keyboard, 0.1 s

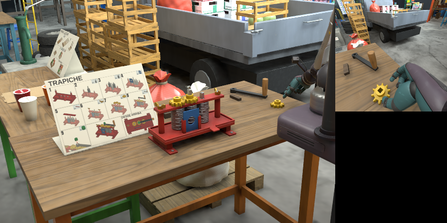R 523 639 1748, -57 79 22, 35 0 94, 27, tips 15 18 124, 15 75 125, 7 44 74, -10 41 66, -21 39 59. Base. Camera 707, -2 37 93, 100 5 0

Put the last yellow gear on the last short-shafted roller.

> a6 f6 w2
